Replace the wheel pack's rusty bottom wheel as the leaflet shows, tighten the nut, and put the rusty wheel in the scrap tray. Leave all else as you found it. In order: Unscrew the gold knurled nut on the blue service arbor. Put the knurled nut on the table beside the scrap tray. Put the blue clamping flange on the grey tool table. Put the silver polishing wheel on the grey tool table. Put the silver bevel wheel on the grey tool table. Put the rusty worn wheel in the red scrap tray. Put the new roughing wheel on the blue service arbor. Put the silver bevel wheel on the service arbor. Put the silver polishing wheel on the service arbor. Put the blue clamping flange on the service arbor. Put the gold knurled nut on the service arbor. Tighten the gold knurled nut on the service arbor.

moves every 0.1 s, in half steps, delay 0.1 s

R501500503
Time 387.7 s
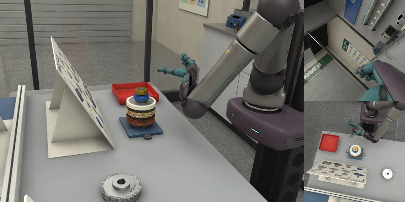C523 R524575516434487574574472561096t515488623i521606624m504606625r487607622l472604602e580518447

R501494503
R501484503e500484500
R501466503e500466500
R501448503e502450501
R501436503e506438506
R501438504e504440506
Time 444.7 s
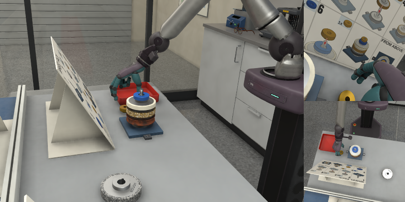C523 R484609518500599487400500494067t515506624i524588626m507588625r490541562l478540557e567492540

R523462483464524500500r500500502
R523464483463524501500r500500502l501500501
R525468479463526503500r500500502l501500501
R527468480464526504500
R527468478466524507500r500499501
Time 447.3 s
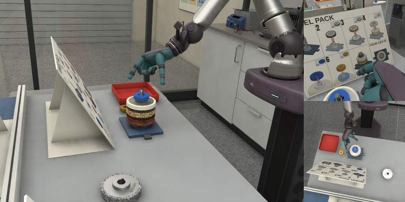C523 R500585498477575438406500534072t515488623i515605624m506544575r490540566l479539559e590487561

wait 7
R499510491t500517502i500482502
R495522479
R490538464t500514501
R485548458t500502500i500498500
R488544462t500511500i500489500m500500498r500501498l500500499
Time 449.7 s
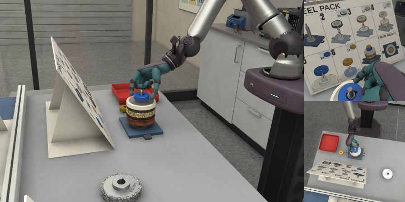C523 R498595490477575438406500534039t515510625i515583626m506544574r490541566l478539560e576495560

Ri500496500
Rt500503500i500495500
Ri500500499
R503498499t500503500i500501500
Rt500503500
Rt500504499
Rt500500499i500499500
Rt500507499i500491499m500500499r500500499l501500499
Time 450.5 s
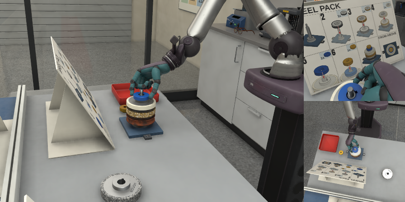C523 R498595489477575438406500534033t515514624i515581626m506544574r490541566l478539560e576495560

Rt501514498i502483498m500500497r500500497l501500497
Rt501520497i502480497
R502496501m500500497r500500497
R502484501t502522496i502479496m500500497r500500497l501500498
R502470501m500500497l501501498
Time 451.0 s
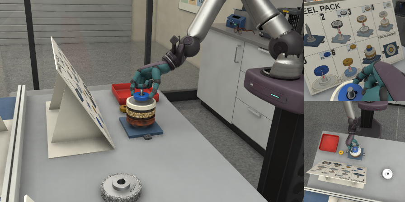C523 R497595489478575438406500534031t515516624i515578625m506544570r490541562l479539556e577494559

R502452501m500500497r500500497l501501498
R505442504m500500497l500500498
R518446519500502500500m500500497r500501497l500500498
R534462540500504500500
R553496564500510500500m500500497r500501498l500501498
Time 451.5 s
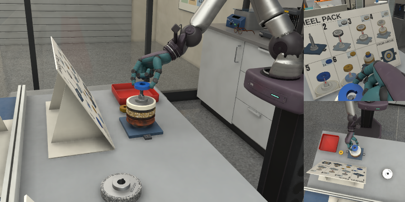C523 R500585492477576439406500535031t515516624i515578625m506544566r490541558l479540553e587486556

R562528580500512500500
R565562583500514500500
R561582578500516500500m500501499r499501499l500501499
R556598567500518500500
R549606558500518500500e476602594
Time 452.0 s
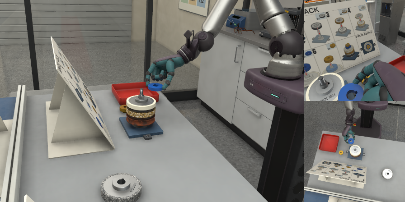C523 R512597509470576442411500545031t515516624i515578625m506545563r490542556l478542551e592494571

R544612548500516500500
R537612539500512500500
R525596526500508500500
R514574514500506500500
R507548505
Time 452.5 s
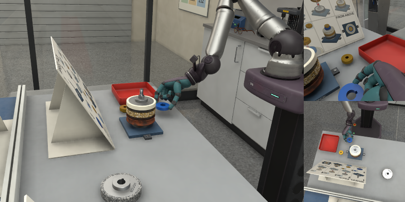C523 R518619517465575444415500553031t515516624i515578625m506545563r490542556l478542551e586518587

R504530501
R502516501
R502506501
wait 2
Rt501516498i501484498
Rt500505500i500495500
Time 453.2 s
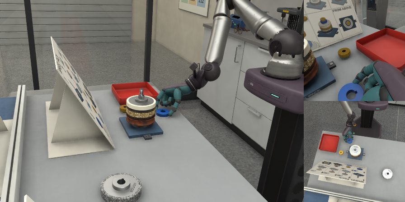C523 R519623517465575444416500554032t516515624i515579626m506545563r490542556l478542551e584522589

Rt500499500i500501500
R504496501t500497500i500503500
R507486509t500495500i500505500
R513474517t500483500i500516500m500499505r500500502l501498502
R519456528i500514500m500499506r500498506l501498505
R524442532502498501500t500489499i500509499m500500506r500500505l500499504
R513426517503496503500m500500506r500499503l500499503
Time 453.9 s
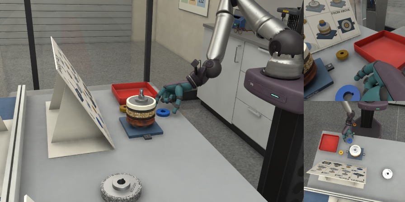C523 R521618521465575445416500554055t516499625i515595626m506544568r490541560l479540554e592514588

R495414490502490505500t499500500m500500505r500500502l500500502e548416462
R473406458504486508500r500500502e522418446
R458404436505482510500m500500502r500500502l500500502
R447408417506478513500r500500502
R442418409506478513500r500500502l500500502
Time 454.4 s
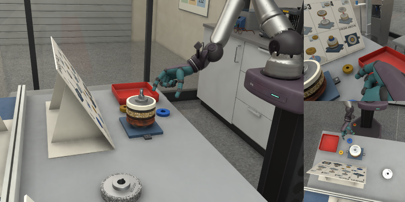C523 R518601517466575444412495548057t515498624i515596625m506544573r490541563l478540557e597500580

R441438406504480512500r500500502
R444460407503484510500l501500501
R452494421502490507500r500499501
R463524438
R471546451501498503500
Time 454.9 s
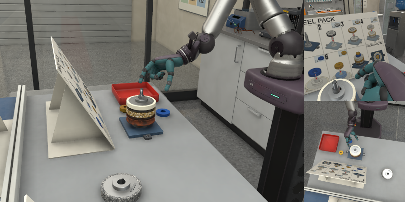C523 R506590496468575442407487534057t515498624i515596625m506544574r490540566l479539559e584494566

R477550458
R484542469
R489532477
R496516488
hold
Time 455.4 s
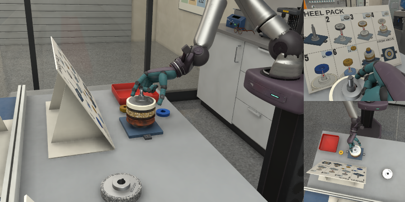C523 R501599489468575442407486534057t515498624i515596625m506544574r490540566l479539559e572501564

R503500499
hold
hold
Rt500505500i499494500
hold
Rt500505500i500494500
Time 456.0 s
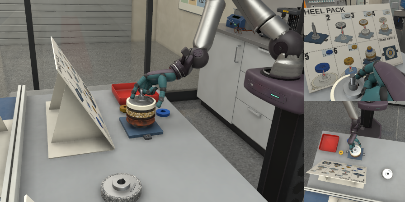C523 R501600488467575442407486534051t515502624i515592625m506544574r490540566l479539559e571502564

Rt500504500i500493500
Rt500505500i500493500
Ri500498500
Rt500505500i500493501
Rt501516500i501481500m500500498r500500497l500500498
Rt502526498i502470498m500500497
Rt502529497i502468496m500500497r500500497l501500497
R503492499t502530496m500500497r500500497
R503480499m500500497l501501498e513484498
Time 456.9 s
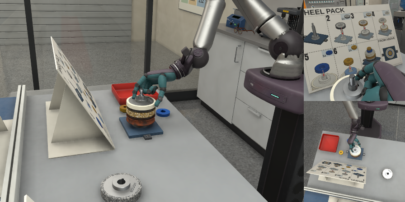C523 R501600488467575442407485534044t515506625i516587626m506544571r490540563l479539557e571502564

R503462499m500500497r500500497l500500498e527468491
R502444501m500500497r500500497l500500498e542452485
R502434501e551442476
R503430499m500500497r500501497l500501498e555440471
R502430488e548442462
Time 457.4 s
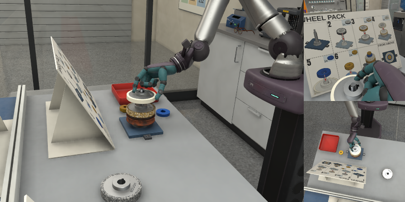C523 R501591488468575442407486534044t515507625i515587625m506544567r490540559l479540554e579493560

R504438465m500500497l500501498
R507458434500498500500
R509488405500496500500m500501498r500501499l500501499
R511518389500496500500
R510544386500496500500
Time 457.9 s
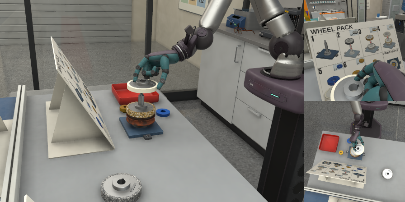C523 R502582476469575442406486533044t515507625i515587625m506545563r490541557l478541552e578486548

R509564393500496500500r500501499
R508578401499496502500e388582451
R508586409499496502500e390594451
R507594415499496502500e398602448
R507598424500496500500e410604444
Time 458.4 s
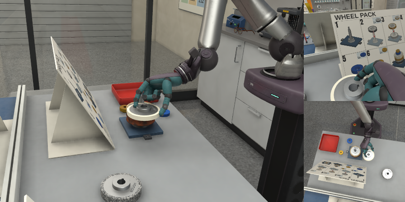C523 R503597454470575440406486530045t515507625i515587625m506545563r490542556l478542551e556503536

R508604433500496500500
R506594449
R505576468
R503554486
R503534497
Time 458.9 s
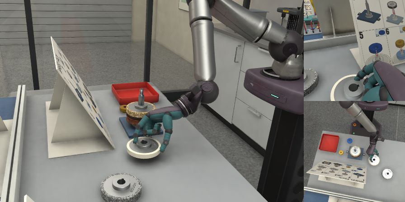C523 R504618441472575440405486528045t515507625i515587625m506545563r490542556l478542551e543522526

R502520501
hold
hold
hold
R502498501500500500500
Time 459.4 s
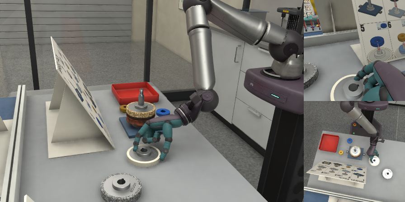C523 R505621441471574440405485528045t515507625i515587625m506545563r490542556l478542551e542524526

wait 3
R500500500t501518499i501481499
R500502500501498498500t500503500i500497500
R501502503t500498500i500502500
R502498505t500497500i500504500
R507490511t500493500i500507500m500499502r500499501l500499501
R510478519t500492500i500507500m500499506r500497503l500500503
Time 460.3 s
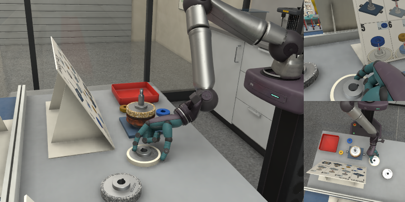C523 R505621442472575440405486527051t515502625i515592625m506545563r490542556l478541551e542523526

R518458532t500495500i500504500m500498507r500499506l501498505
R523442547t500499500m500499507r500499505l500499503
R534432565499502502500i500499500m500500506l501498504
R541428579r500500502
R546430589500504500500r500500502l501499503e570422570
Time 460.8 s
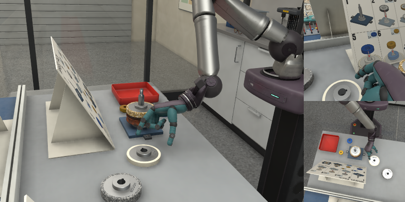C523 R509611450471575440405486528057t515498625i515596625m506543573r490540562l478539557e548514532

R545434597500504500500r500500502
R540442606500504500500r500500502
R532446612499504502500r500500502l500500501
R518450615499504502500
R504458618501504503500
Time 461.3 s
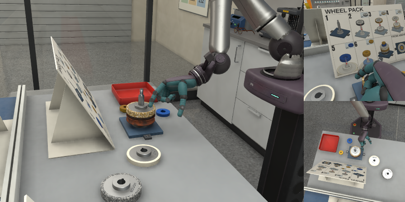C523 R517598472469574441406485531057t515498625i515596625m506543574r490540565l479539559e565497548

R481470617502504501500
R460482609500504500500e570492564
R445500582500504500500e529516555
R439518550e490536539
R448536509e452546514
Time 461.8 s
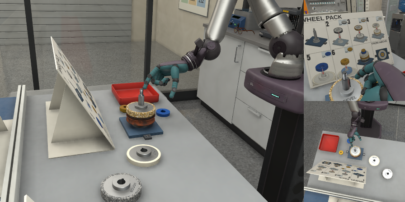C523 R509594495467575442407485534057t515498625i515596625m506543574r490540566l479539560e582493563

R461548479e432552499
R473550463e426552488
R480548463e433552486
R485538471
R490526479
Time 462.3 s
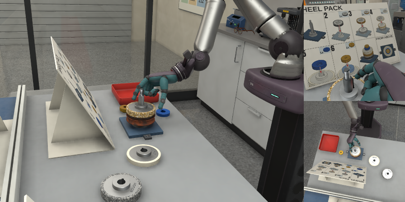C523 R502604490467575442407485534057t515498625i515596625m506543574r490540566l479539560e569504562

R496514488
hold
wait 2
Rt500504500i500495500
hold
Rt500504500i500495500
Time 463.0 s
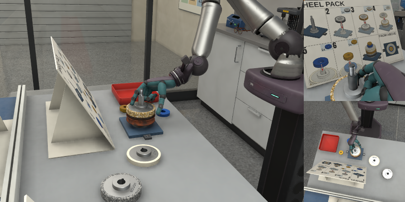C523 R501606488467575442407484534054t515500625i515594625m506543574r490540566l479539560e566506561

Rt500504500i500495500
Ri499494500
Rt500504500i499494500
Rt500500499i499494500
Ri500498500
Rt500511500i500487500m500500499r500500499l500501499
Rt501522500i501476499m500500497r500500497l501500497
Rt502530498i502468497
R502488501i502469496m500500497r500500497l501500497
R503474499t502530496i502468495m500500497r500500497l501500497
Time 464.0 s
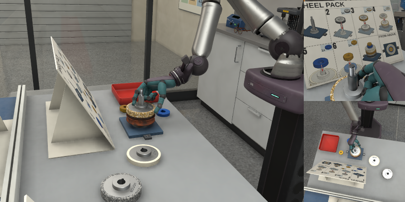C523 R501606488467575442407484534044t515506625i516587626m506543571r491540563l479539557e566505561

R503452499m500500497
R502436501m500500497r500500497l500500498
R504428501m500500497r500500497l500500498
R504426501
R504426499m500500497r499501498l500501498
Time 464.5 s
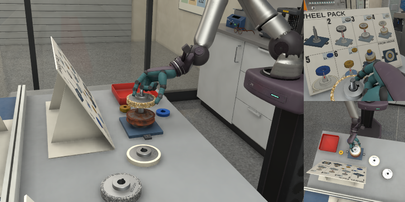C523 R501594488467575442407485534044t515506625i515587625m506544566r491540558l479539553e575494557

R505428498
R514434490499494502500
R527442478499486502500m500501498r500501499l500501499
R553466460500474500500
R572492443500466500500
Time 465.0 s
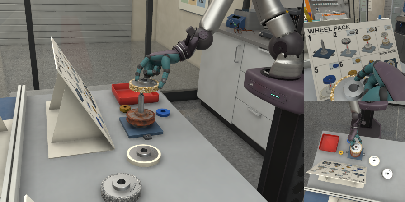C523 R505581485470575440405484527045t515506625i515587625m506544563r490541557l478541551e587484553

R581520436500458500500r500502499l500501499e488536551
R576536438499456502500
R567548446499454502500
R561558450500454500500
R555564454500454500500
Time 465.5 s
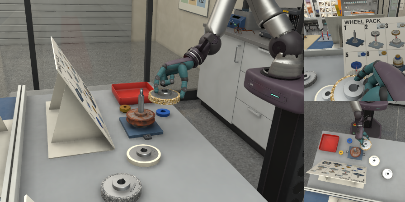C523 R521589472491575434401484496045t515506625i515587625m506545562r490543556l478542550e581495565

R554570456500454500500
R552576457498454499500
R552582457498454499500
R549590460500458500500
R545592463500462500500
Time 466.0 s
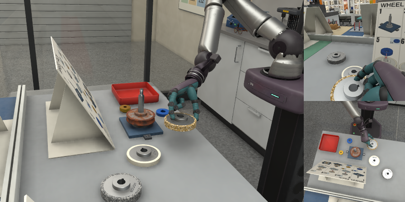C523 R532604463512574434407485466045t515506625i515587625m506545562r490543556l478542550e570514574

R534582472500472500500
R523564483500482500500
R511542493499490502500
R504528499
R502514501
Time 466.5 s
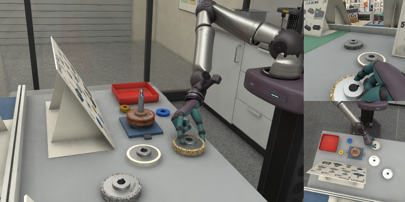C523 R538620458523574437415484450045t515506625i515587625m506545562r490543556l478542550e562538577

hold
hold
R502498501500500500500
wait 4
R502498501
hold
hold
Rt501529496i502471496
R502502501t500514500i501486500
R502504501t500499500i500501500
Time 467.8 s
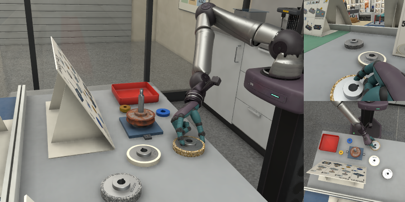C523 R538620458523574437415484450045t516506625i516587625m506545562r490543556l478542550e562539578

Rt500498500i500502500
R501500503501502498500t500496500i500504500
R498490510t499493500i499507500m500499503r500499502l500499502
R494476521i499507500m500499506r500499504l500499503
R488454538500504500500t500497500r500497505l501498506
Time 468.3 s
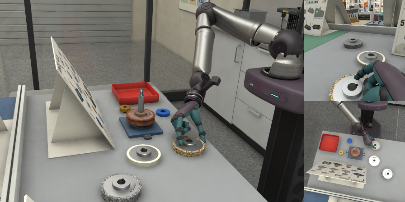C523 R537619460523574437414484451056t515498625i515595626m506544565r490542558l478541552e563538579

R484440556500508500500i500501500m500500506r500499506l500499504
R478436571500520500500t500501500i500499500m500500506
R471444579500534500500m500500505r500500504l500500502
R469454578500542500500m500500503
R467462573500546500500r500500502
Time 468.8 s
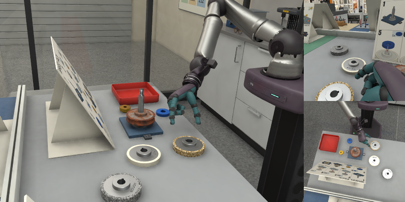C523 R532607474512574434407485466056t515498625i515596625m506543573r490540565l478540557e578525586

R465468568500548500500l501500502
R461472565500548500500
R458474561501548503500
R455478558502548501500
R448480555502548501500
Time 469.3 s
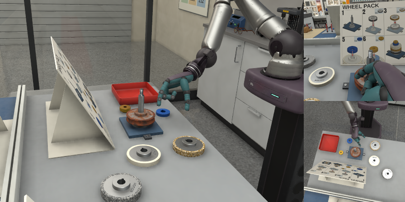C523 R522601488488574434401484501056t515498625i515596625m506543574r490540566l479540559e584509581

R443486552500546500500
R436496542500544500500
R433508527500538500500
R440528501502528501500
R455544477502518501500
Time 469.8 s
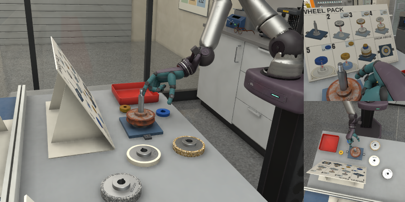C523 R507602496469574441406485530056t515498625i515596625m506543574r490540566l479540559e577503571

R467554462
R475552459
R483544466
R490530475
R496516488
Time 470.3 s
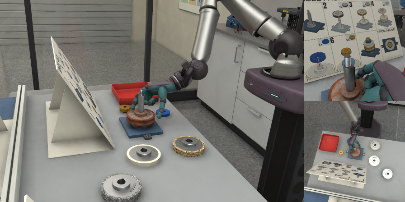C523 R501612489467575443407484534056t515498625i515596625m506543574r490540566l479540559e563513566

R500506494
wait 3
Rt500504500i500495500
hold
Rt500504500i500494500
Rt500504500i499494500
Rt500504500i499494500
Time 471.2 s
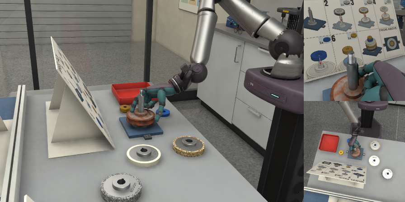C523 R501613488466575443407484534047t515504625i516590625m506543574r490540566l479540559e562514565

Rt500504500i499493500
Rt500499500
Ri499493500
Rt500501500i500497501
Rt500512500i500487500m500500499r500500499l500500499
Rt501524499i501476499m500500497r500500497l500500497
Rt501530497i501468496
R503494499m500500497r500500497e504498506
R503480499t502529496i502468496m500500497r500500497l501501498
R502462501i502469496m500500497l501501498
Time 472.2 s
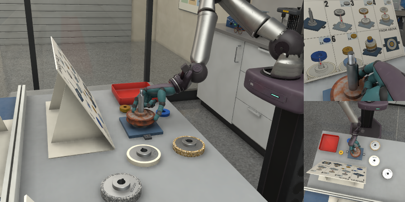C523 R501612488466575443407484534044t514506625i515587625m506543570r490540562l479540556e563514566

R502440501t503530496m500500497r500500497l500501498
R504428499m500500497r500500497l500500498
R504422499
R504424501m500500497r499501497l500500498
R504424501
